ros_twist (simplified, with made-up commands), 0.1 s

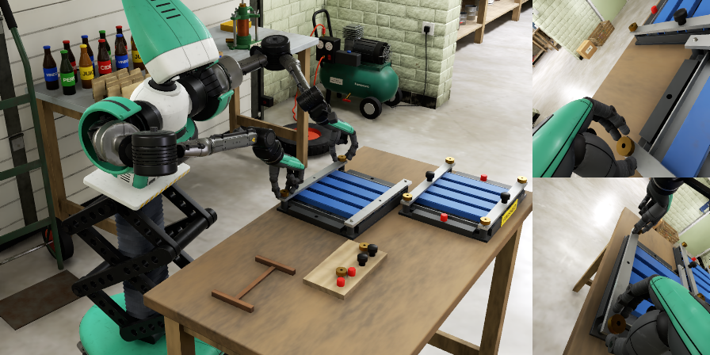R 439 40 62, 0 0 -100, 33 94 0, 29, tips 15 25 124, 24 69 126, 7 69 126, -10 40 66, -22 39 59. L 501 317 62, 0 0 -100, -64 -77 0, 29, tips 15 -25 124, 24 -69 125, 7 -69 125, -10 -40 66, -22 -39 59. Base. Camera 1131 -1456 940, -40 80 -45, 90 44 0

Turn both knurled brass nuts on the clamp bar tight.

right_twist: {linear: {x: -0.005, y: 0.005, z: 0.000}, angular: {x: 0.02, y: 0.01, z: 1.65}}
right_gripper: {position: 0.018}
right_thumb: {thumb_x: 0.000, thumb_y: 0.010, thumb_z: 0.000}
right_index: {index_x: 0.000, index_y: -0.015, index_z: 0.000}
right_middle: {middle_x: 0.000, middle_y: -0.010, middle_z: 0.000}
right_ring: {ring_x: 0.000, ring_y: 0.000, ring_z: 0.000}
right_little: {little_x: 0.000, little_y: 0.000, little_z: 0.000}
left_twist: {linear: {x: 0.000, y: 0.000, z: 0.000}, angular: {x: 0.02, y: -0.01, z: 1.66}}
left_gripper: {position: 0.021}
left_thumb: {thumb_x: 0.000, thumb_y: -0.010, thumb_z: 0.000}
left_index: {index_x: 0.000, index_y: 0.010, index_z: 0.000}
left_middle: {middle_x: 0.000, middle_y: 0.012, middle_z: 0.000}
left_ring: {ring_x: 0.000, ring_y: 0.000, ring_z: 0.000}
left_little: {little_x: 0.000, little_y: 0.000, little_z: 0.000}
cmd_vel: {linear: {x: 0.000, y: 0.000}, angular: {z: 0.00}}
